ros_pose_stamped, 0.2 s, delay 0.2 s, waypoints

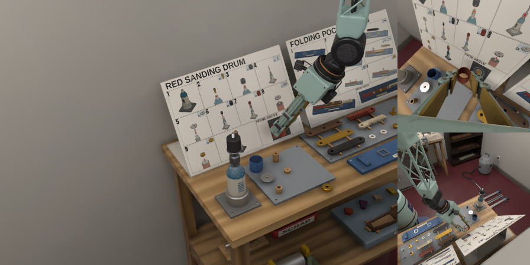R 476 -505 83, 37 -39 -85, -88 -45 -17, 39. Camera 1191 562 994, -31 -75 -58, -89 44 -10
pose: {position: {x: 0.4756, y: -0.5047, z: 0.0827}, orientation: {x: 0.808, y: -0.520, z: 0.269, w: 0.065}}
gripper: {position: 0.0392}

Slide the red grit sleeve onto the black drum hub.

pose: {position: {x: 0.5245, y: -0.4892, z: 0.1693}, orientation: {x: 0.830, y: -0.449, z: 0.320, w: 0.085}}
gripper: {position: 0.0346}
